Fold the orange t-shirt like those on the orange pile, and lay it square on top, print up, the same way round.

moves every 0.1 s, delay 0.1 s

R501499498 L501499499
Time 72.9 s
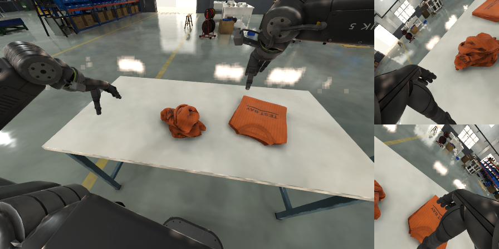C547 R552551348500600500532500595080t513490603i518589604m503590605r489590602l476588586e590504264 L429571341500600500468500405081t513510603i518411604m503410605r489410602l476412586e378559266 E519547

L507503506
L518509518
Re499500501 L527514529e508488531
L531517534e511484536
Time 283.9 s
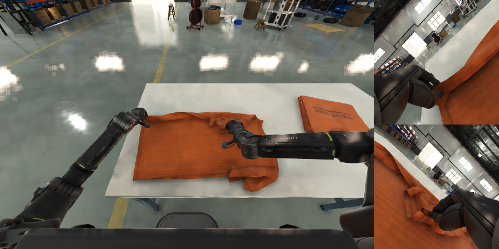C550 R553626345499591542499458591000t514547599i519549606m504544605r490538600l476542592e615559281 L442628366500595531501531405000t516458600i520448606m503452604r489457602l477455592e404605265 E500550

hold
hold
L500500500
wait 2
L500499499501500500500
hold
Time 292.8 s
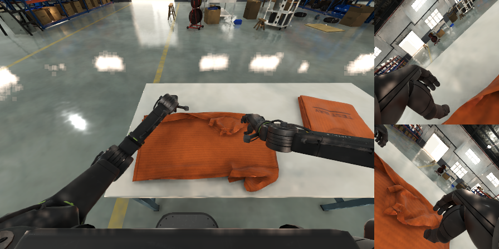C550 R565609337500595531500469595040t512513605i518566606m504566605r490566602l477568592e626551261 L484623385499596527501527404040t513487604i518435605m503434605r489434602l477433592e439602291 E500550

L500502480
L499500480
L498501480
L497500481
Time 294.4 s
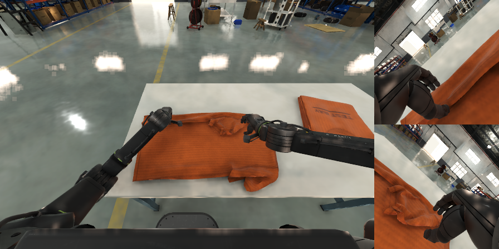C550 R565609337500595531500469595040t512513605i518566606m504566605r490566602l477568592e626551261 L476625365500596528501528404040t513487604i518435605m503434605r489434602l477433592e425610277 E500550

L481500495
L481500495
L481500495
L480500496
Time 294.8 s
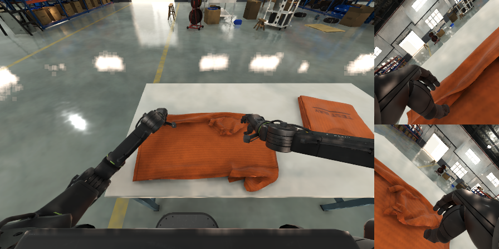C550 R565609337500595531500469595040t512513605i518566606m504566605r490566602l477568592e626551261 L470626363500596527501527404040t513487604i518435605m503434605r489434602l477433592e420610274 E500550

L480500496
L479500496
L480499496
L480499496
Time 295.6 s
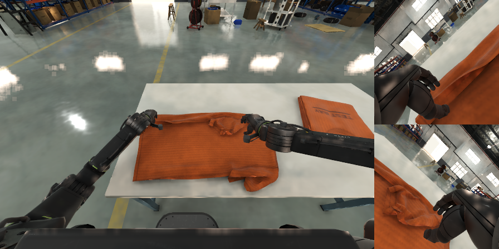C550 R565609337500595531500469595040t512513605i518566606m504566605r490566602l477568592e626551261 L456626360500596527501527404040t513487604i518435605m503434605r489434602l477433592e410608268 E500550

L480500497
L480500497
L480500496
L480499497
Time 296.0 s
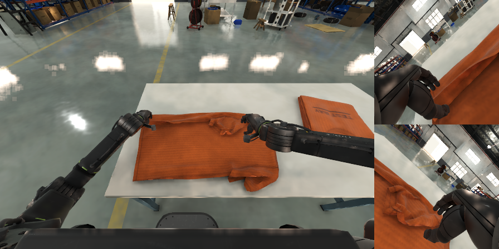C550 R565608337500595531500469595040t512513605i518566606m504566605r490566602l477568592e626551261 L449626359500596527501527404040t513487604i518435605m503434605r489434602l477433592e405606265 E500550

L480499497
L480500497
L480499497
L481497496
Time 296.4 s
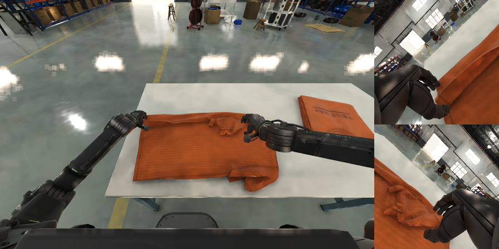C549 R565608337500595531500469595040t512513605i518566606m504566605r490566602l477568592e626551261 L442626359500596527501527404040t513487604i518435605m503434605r489434602l477433592e400604262 E500550

L482495494
L484490491
L486486489
L488482487
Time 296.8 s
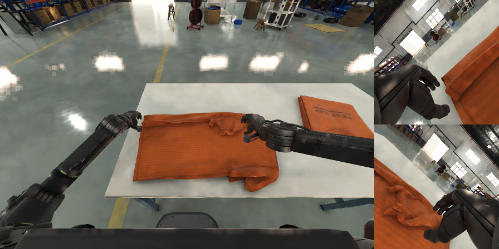C550 R565608337500595531500469595040t512513605i518566606m504566605r490566602l477568592e626551261 L436624357500596527501527404040t513487604i518435605m503434605r489434602l477433592e396601259 E500550

L490479485
L491478485
L491478485
L493485489
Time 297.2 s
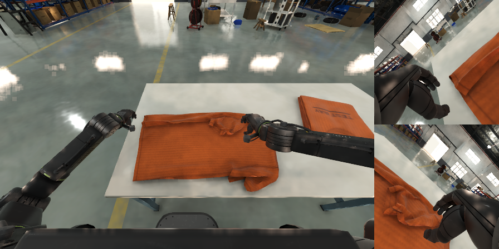C549 R565608337500595531500469595040t512513605i518566606m504566605r490566602l477568592e626551261 L432618352500596528501528404040t513487604i518435605m503434605r489434602l477433592e390596256 E500550

hold
hold
hold
B499500500
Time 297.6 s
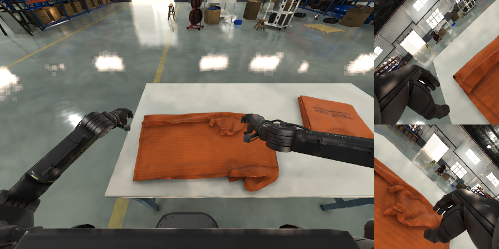C549 R565608337500595531500469595040t512513605i518566606m504566605r490566602l477568592e626551261 L430614350500596527501527404040t513487604i518435605m503434605r489434602l477433592e388594254 E500550

B492499500
B478498500
R500498496 B463497500
B451496500
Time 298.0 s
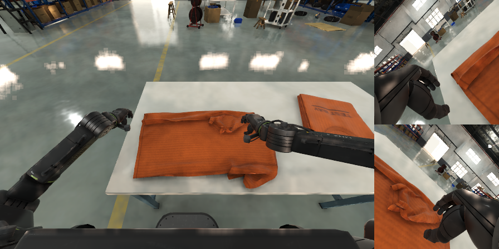C550 R565609336500595531500469595040t512513605i518566606m504566605r490566602l477568592e626551261 L430615348500596527501527404040t513487604i518435605m503434605r489434602l477433592e388593253 E500550

B444496500
B442496501
B445496501
B453496500
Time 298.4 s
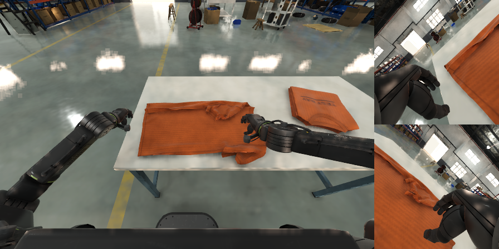C549 R565608337500595532500468595040t512513605i518566606m504566605r490566602l477568592e626551265 L430614350500596528501528404040t513487604i518435605m503434605r489434602l477433592e388594258 E500550

B465497500
B480498500
hold
hold
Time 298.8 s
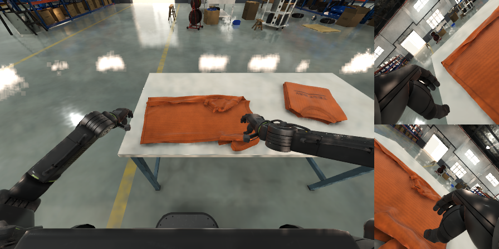C549 R565608338500595532500468595040t512513605i518566606m504566605r490566602l477568592e626551264 L430614351500596528501528404040t513487604i518435605m503434605r489434602l477433592e388594256 E500550

hold
hold
hold
hold
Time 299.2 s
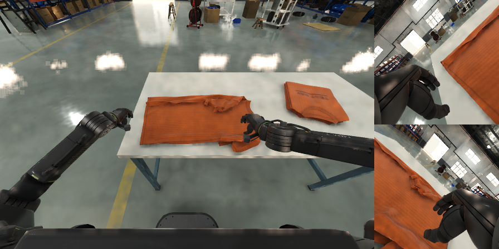C550 R565609337500595531500469595040t512513605i518566606m504566605r490566602l477568592e626551261 L430614350500596527501527404040t513487604i518435605m503434605r489434602l477433592e388594254 E500550

hold
hold
hold
hold
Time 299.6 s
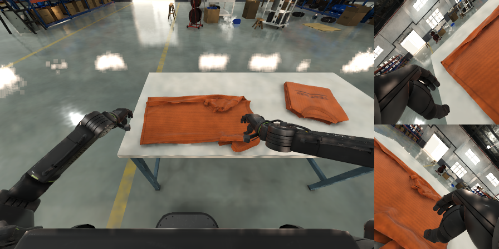C550 R565609337500595531500469595040t512513605i518566606m504566605r490566602l477568592e626551261 L430614350500596527501527404040t513487604i518435605m503434605r489434602l477433592e388594254 E500550

hold
R498504493498500500500t500501500i500499500m500499500r500499500l500499500 L507502491498500500500t500498500i500501500r500501500l500501500
R495509488495500500500t500502500l500498500 L514505483496500500500t500492500i500504500m500502500r500503500l500503500
R493513484493500500500i500498500 L519507478494500500500t500499500i500501500m500501500
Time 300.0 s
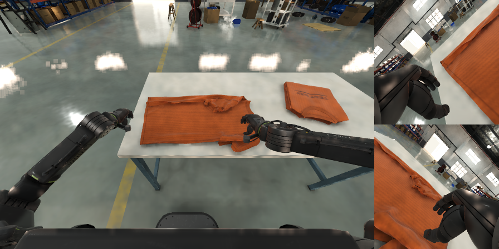C549 R565609336500595530500470595039t512513605i518566606m504565605r490566602l477567592e626551261 L431615348500597526501526403039t513486604i517435605m503434605r489435602l477433592e388594254 E500550

R493513483493500500500i500499500r500498500 L520507476494500500500t500490499i500505500m500504500r500503500l500503500
R493514482493500500500i500498500m500499500l500499500 L520508476494500500500t499500500i500502500m500502500
R493514482493500500500t500501500m500498500l500499500 L520508476494500500500t500497500i500502500r500503500l500503500
R493514483492500500500l500499500 L519508477493500500500t501488497i500507499m500504499e502501503
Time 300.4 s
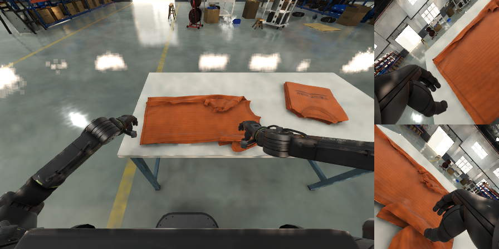C549 R562614330500598522500478598037t512515605i518564606m504564605r490564602l477566592e626552262 L438617340500598519501519402029t513480604i517439605m503437605r489438602l476437592e389596253 E500550

R494514485492499500500 L518509479493500500500t500501500i500501500m500501500e499496506
R495515487493499500500 L516511482494500500500t500493499i500504500m500503500e496492507
R495515489495500500500 L513513484495500500500t499507502i500497501m500501501e496493505
R496515492496500500500 L510514487495501500500e498496503
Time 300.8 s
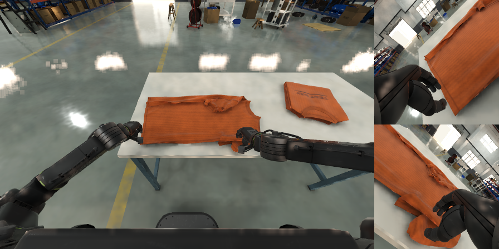C549 R560620325500599513499487599035t513515605i518563606m504563605r490564602l477565592e625552264 L445621333499599512501512401021t513475603i517443605m503440605r489440602l476438592e389596254 E500550

R497515493496500500500 L508514489496501500500e499497503
R499514495 L506514492497500500500e499497503
R499513496 L504513495e498497502
R499512498 L501511497
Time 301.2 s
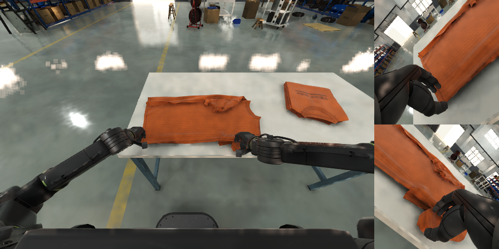C549 R559625322500600509499491600035t513515605i518563606m504563605r490564602l477565592e624554266 L448626329499600508501508400027t512480605i517440606m503441606r489440602l476438592e389594255 E500550

R499511499 L500509498
R500507499
R500503499 L500503499
hold
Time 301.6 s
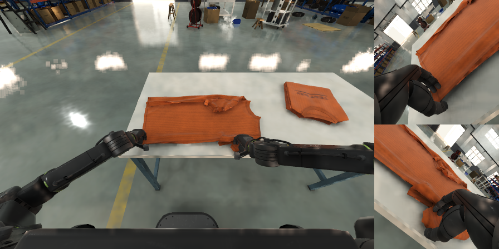C549 R559629322500600509499491600035t513515605i518563606m504563605r490564602l477565592e623555268 L448629329499600507501507400028t512480605i517440606m503441606r489440602l476438592e389594255 E500550

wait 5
R500499500
hold
hold
hold
R500504499 L500502499500500499500
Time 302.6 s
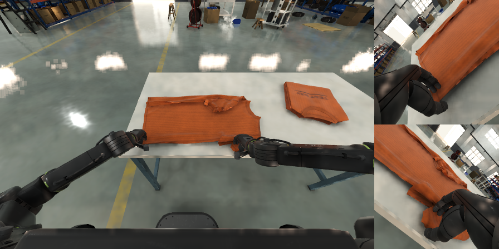C549 R559629322500600509499491600035t513515605i518563606m504563605r490564602l477565592e623555268 L448630329499600507501507400028t512480605i517440606m503441606r489440602l476438592e389594255 E500550

R499507498 L500504500
R499507498
hold
hold
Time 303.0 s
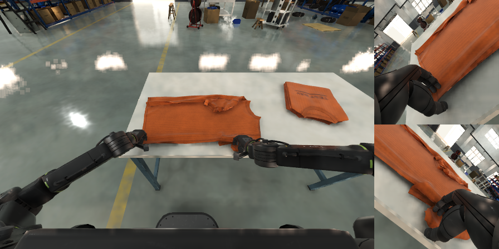C549 R559631322500600509499491600035t513515605i518563606m504563605r490564602l477565592e623556269 L448631329500600507501507400028t512481605i517440606m503441606r489440602l476438592e389594255 E500550

Ri500499500
Lt500501500
Rt500502500i500497500m500498500r500497500l500498500 Lt500498500i500501500m500501500r500503500l500503500
R500501500t501506499i500497499r500493500l500493500 L500500500t500499500i500502500r500501500l500502500
R500501501t501513497i500493498m500497499 L500500501t500497500i500504500m500503500r500503500l500503500
R500500502t502522494i500489497m500494498r500495500l500495500 Lt501494499i500503499m500502499r500506500l500505500
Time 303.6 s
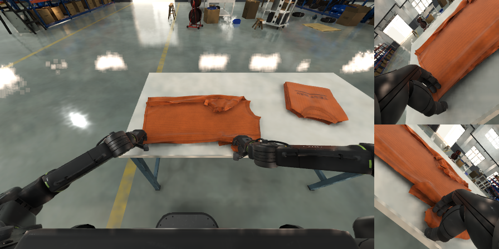C549 R559631322500600509499491600032t513517605i518561605m504561605r490561602l477563592e623556269 L448631330500600507501507400026t512480605i517441606m503441606r489442602l476440592e389594255 E500550

R500500502t503528489i499485496m500492497 L500500501t501487497i500507498m500504499l501506500
R500499502t503527487i499484495m500491497r500497500l500497500 L500500501t502480494i500510497m500506498r500505500
Rt502518491i500487496m500492498r500496500l500496500 L500500501t503474489i500514496m500508498
R500499501t502514493i500487496r500496500l500496500 L500499501t504473485i499515494m500509496r500502500l500502500
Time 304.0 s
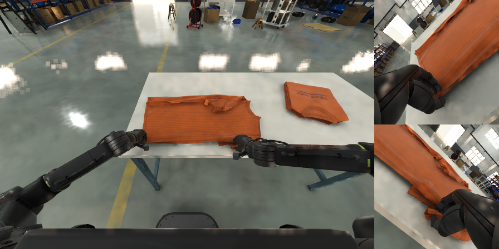C549 R559631323500600509499491600000t514540598i517552603m504553602r490555602l477557592e622556269 L448631330500600507501507400008t513468602i517449604m503446604r489448602l477446592e389595255 E500550

R500500501t502514492i500485495m500494499r500496500l500496500 L500499501t503481489i499513495m500507497r500503500l500503500
R500500501t501514493m500494499r500496500l500496500 L500499501t502483491m500506498r500503500l500503500
R500500501t502516491i499483494m500493498 L500500501t503483490i500514495m501506498l500503500
R500499501m500493498r500497500l500497500 L500500501t503482490i500515494m501507498r500503500l500503500
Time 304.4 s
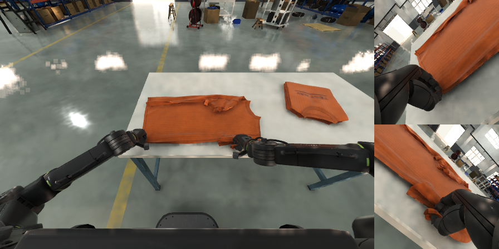C549 R559631324500600509499491600000t515540599i518552604m504551603r490550602l477552592e622556269 L448631331500600507501507400000t514460600i517450604m503450603r489451602l477449592e389595256 E500550

R500499502t502519489i498482493m500492497 L500500502t503480488i500517493m501508497
R500500502t502521488i498481492m500492497r500498500l500498500 Lt503479487
Rt503522487i499480492m501491497 L500500502t503478487i499518493m500509497r500502500l500501500
R500500501r500498500l500498500 Lt503477486i498519492l500501500
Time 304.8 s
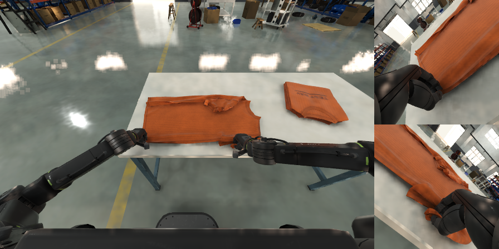C549 R559631325500600509499491600000t513540599i515552605m503550604r490548602l476549592e622556270 L448631332500600507501507400000t515460600i519450604m504451604r489454602l477452592e390595256 E500550

R500500501t504522486i503478491 L500500501t503477485m500509496l500502500
R500500501t503523486m500491496r500498500 Lt503476485i498521491m501510496r500502500l500502500
Ri499478490l500499500
Rm500490495 L499500500l500501500
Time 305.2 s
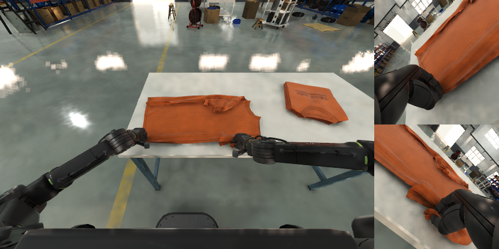C549 R559631325500600509499491600000t515540600i518552605m504550605r490546602l476547592e622556270 L448631332500600507501507400000t515459600i519450605m503453604r489455602l477454592e390595257 E500550

Rt502524485i498477490r500499500l500499500 Lt503475484r500501500l500501500
Rm501489495 Li496521490m501509495l500501500
Lr500501500l500501500
Rr500499500l501499500 Li496522490m500510495
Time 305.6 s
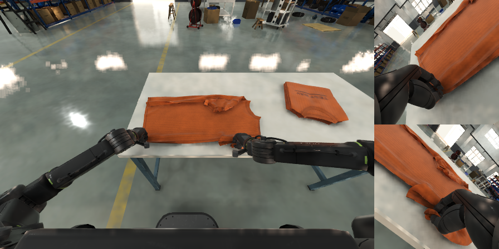C549 R559631325500600509499491600000t515540600i517552606m503549605r490544602l476546592e622556270 L448631332500600507501507400000t516459601i520450605m504453605r489457603l477455592e390595257 E500550

hold
R500499499
R501494498 L500497499l500501500
R502488498 L499493500t502475484r500501500
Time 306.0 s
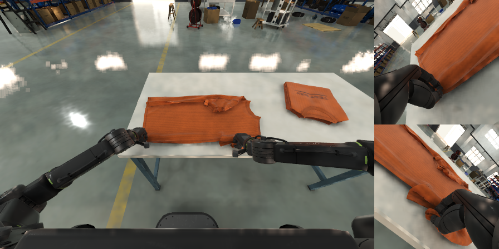C549 R559631325500600509499491600000t514540600i516552606m504549605r490544603l477545592e622556270 L448631332500600507501507400000t515459600i519450606m503455604r489457603l477456592e390595257 E500550

R503483497 L499490500i497523489
R503481497t503525484 L499488500
R503481497i501476489 L499488500t502475483i497524489r500501500l500501500
R502482497499500500500 L500489500500501500500m501506497
